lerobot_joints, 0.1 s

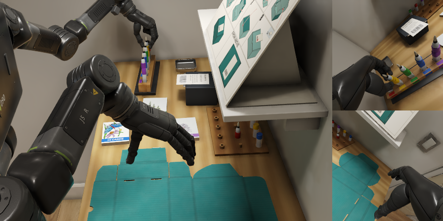R joints 89 60 -78 133 61 -87 72, 407 -199 262, 0 0 -100, 100 0 0, 96, tips 15 -12 123, 21 106 124, 4 106 125, -13 107 122, -28 104 102. L joints 29 50 32 58 51 -88 -54, 419 668 127, 0 1 -100, -98 19 0, 11, tips 15 -33 124, 25 -63 126, 6 -56 124, -10 -43 56, -22 -42 51. Torso joints 313. Base. Camera 384 -882 807, 5 84 -54, 99 -9 -5
{"right_j1.pos": 89.5, "right_j2.pos": 60.1, "right_j3.pos": -78.0, "right_j4.pos": 133.3, "right_j5.pos": 60.8, "right_j6.pos": -86.7, "right_j7.pos": 72.1, "right_grip.pos": 100, "right_thumb_x.pos": 14.9, "right_thumb_y.pos": -12.1, "right_thumb_z.pos": 123.1, "right_index_x.pos": 21.1, "right_index_y.pos": 105.7, "right_index_z.pos": 124.2, "right_middle_x.pos": 3.9, "right_middle_y.pos": 106.3, "right_middle_z.pos": 125.3, "right_ring_x.pos": -12.5, "right_ring_y.pos": 106.7, "right_ring_z.pos": 121.6, "right_little_x.pos": -28.1, "right_little_y.pos": 104.4, "right_little_z.pos": 102.2, "left_j1.pos": 29.0, "left_j2.pos": 49.7, "left_j3.pos": 32.3, "left_j4.pos": 57.9, "left_j5.pos": 51.1, "left_j6.pos": -87.9, "left_j7.pos": -54.1, "left_grip.pos": 12, "left_thumb_x.pos": 14.9, "left_thumb_y.pos": -33.2, "left_thumb_z.pos": 123.9, "left_index_x.pos": 24.9, "left_index_y.pos": -63.1, "left_index_z.pos": 126.1, "left_middle_x.pos": 5.9, "left_middle_y.pos": -55.6, "left_middle_z.pos": 123.8, "left_ring_x.pos": -10.5, "left_ring_y.pos": -43.1, "left_ring_z.pos": 55.7, "left_little_x.pos": -22.0, "left_little_y.pos": -41.8, "left_little_z.pos": 50.9, "t1.pos": 313.4, "forward.pos": 0.0, "left.pos": 0.0, "turn_left.pos": 0.0}

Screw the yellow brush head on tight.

{"right_j1.pos": 89.5, "right_j2.pos": 60.0, "right_j3.pos": -78.0, "right_j4.pos": 133.3, "right_j5.pos": 60.8, "right_j6.pos": -86.7, "right_j7.pos": 72.1, "right_grip.pos": 100, "right_thumb_x.pos": 14.9, "right_thumb_y.pos": -12.0, "right_thumb_z.pos": 123.1, "right_index_x.pos": 21.1, "right_index_y.pos": 105.6, "right_index_z.pos": 124.2, "right_middle_x.pos": 3.9, "right_middle_y.pos": 106.3, "right_middle_z.pos": 125.3, "right_ring_x.pos": -12.6, "right_ring_y.pos": 106.7, "right_ring_z.pos": 121.6, "right_little_x.pos": -28.2, "right_little_y.pos": 104.3, "right_little_z.pos": 102.2, "left_j1.pos": 29.0, "left_j2.pos": 49.7, "left_j3.pos": 32.3, "left_j4.pos": 57.9, "left_j5.pos": 51.1, "left_j6.pos": -87.9, "left_j7.pos": -54.0, "left_grip.pos": 24, "left_thumb_x.pos": 14.9, "left_thumb_y.pos": -26.2, "left_thumb_z.pos": 123.9, "left_index_x.pos": 23.9, "left_index_y.pos": -68.1, "left_index_z.pos": 125.1, "left_middle_x.pos": 5.9, "left_middle_y.pos": -67.6, "left_middle_z.pos": 124.8, "left_ring_x.pos": -10.5, "left_ring_y.pos": -42.1, "left_ring_z.pos": 57.7, "left_little_x.pos": -21.3, "left_little_y.pos": -41.0, "left_little_z.pos": 51.2, "t1.pos": 313.4, "forward.pos": -0.1, "left.pos": 0.0, "turn_left.pos": 0.0}
